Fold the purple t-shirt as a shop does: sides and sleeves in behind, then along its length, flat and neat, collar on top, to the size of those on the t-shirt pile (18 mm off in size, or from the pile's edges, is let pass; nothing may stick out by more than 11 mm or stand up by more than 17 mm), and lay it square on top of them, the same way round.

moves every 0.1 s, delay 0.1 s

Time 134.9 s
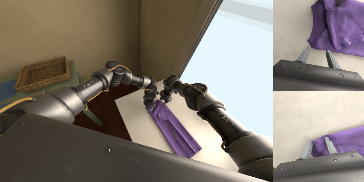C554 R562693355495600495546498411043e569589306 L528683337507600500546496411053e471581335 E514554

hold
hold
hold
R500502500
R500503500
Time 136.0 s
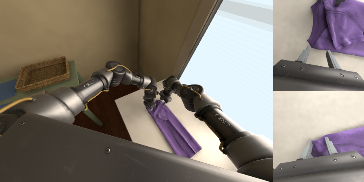C554 R562694355495600495546498411043e567590306 L528683337507600500546496411053e471581336 E514554

R498502502
R498502503
hold
hold
R499502501
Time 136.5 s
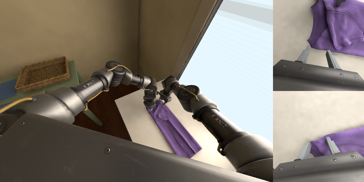C554 R561694356495600494546497411052e564591305 L528683337507600500546496411053e471581335 E514554

hold
hold
hold
R500498500501500500497 L498498501500498500495
R500492500 L497496502500496500500
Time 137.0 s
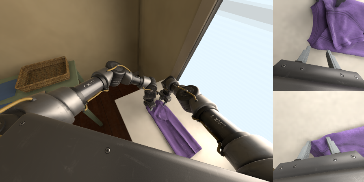C554 R561694356495600495546497411050e564591305 L527683337507600500546496411053e471581336 E514554

R500487500501501501497 L495494503500493501500
R500484500 L495493502499492501495
R500483498500500501497 L493493502499491501500
R500482498501499500500 L493493503499490500497
R500484496501498500497 L492494504499489501500
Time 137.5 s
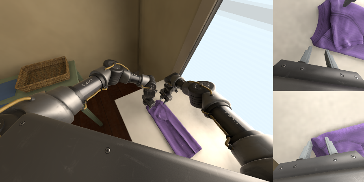C554 R561687355494600496546499411044e577584308 L525680339507600500557496418040e467579337 E514554

R500485494501496500500 L492494504499488501500
R501486487501492500500 L491494505498486501500
R502486479502488500500 L490494506498484501500
R501486469503485500500 L488494508498483501500
R500487461503484500500 L489495507498482501500
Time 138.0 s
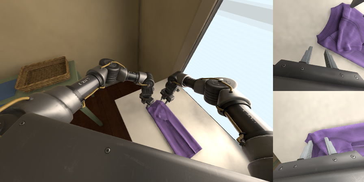C554 R561680348496600498558501419041e593578306 L520677341505600498575495434040e463579338 E514554

R499487456503483501500 L489495507498482501500
R497489454502483501500 L490496506498481502500
R494492457502482500500 L493496505498482502500
R491495461502482499500 L495497503498483502500
R484496464502481499500 L497497501499485501500
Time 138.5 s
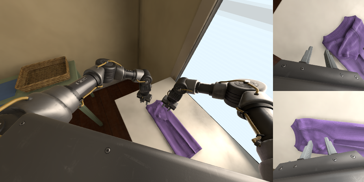C554 R560675328496600502578505438041e608575301 L516675344504600496591495459040e459580339 E514554

R478497465502481499500 L498497500499486502500
R471498466502480499500 L499497499499488502500
R467498467502480498500 L500497499499488502500
R464499470502481498500 L500498498499489502500
R463499474501482498500 L500499499499489502500
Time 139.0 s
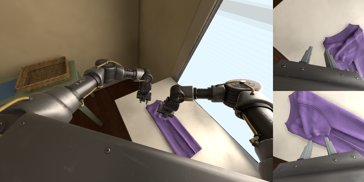C554 R547674313497600505594505466041e602576303 L516674344502600495598497479040e460580339 E514554

R463500480501484499500 L499499499499491501500
R464499484501486499500 L500499499499492501500
R466500488501490498500 L500500499500494501500
R468500490501493498500 L501500499500496501500
R470500491501495499500 L501500499500497501500
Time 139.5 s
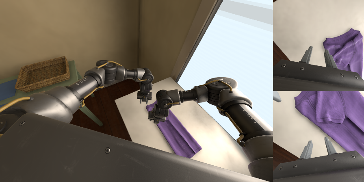C554 R530674305498600506599502486041e586579308 L516673343500600495600499491040e461581338 E514554

R471500492501495499500 L501500498499498501500
R473500493501495499500e467501505 L501500498499498500500
R475500494501495499500 L502500498499498500500
R478500496501496499500
R480499497500497499500 L501500499500498501500
